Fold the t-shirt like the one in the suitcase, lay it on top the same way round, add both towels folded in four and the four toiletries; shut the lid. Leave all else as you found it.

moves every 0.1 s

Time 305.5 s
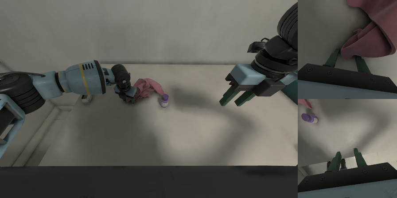C553 R566565293499600500600501501040e634531261 L470621340500600510594503467051e408550290 E500552

hold
hold
L500501500
hold
L500502500
hold
L500503500
hold
L500502500
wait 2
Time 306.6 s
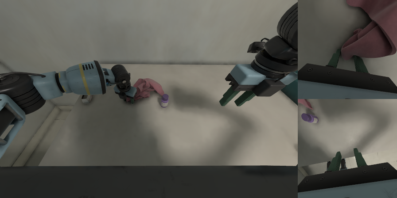C553 R566565293499600500600501501040e634531261 L470622340501600510594502466042e408551290 E500552

hold
hold
hold
hold
hold
L500503500
hold
L500502500
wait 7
L500503500
hold
L500502500
hold
hold
hold
hold
hold
L500503500
hold
L500502500
hold
hold
hold
hold
hold
L500503500
hold
L500502500
hold
hold
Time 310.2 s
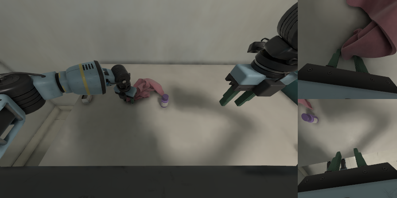C553 R566565293499600500600501501040e634531261 L470622340501600510594502466042e408551290 E500552

hold
hold
L500503500500500501491
hold
L498502501
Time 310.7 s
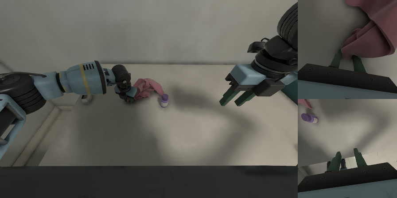C553 R566565293499600500600501501040e633531261 L470622339501600509594503466034e409551290 E500552

hold
L498503501501499500492
hold
L498502501500500501497
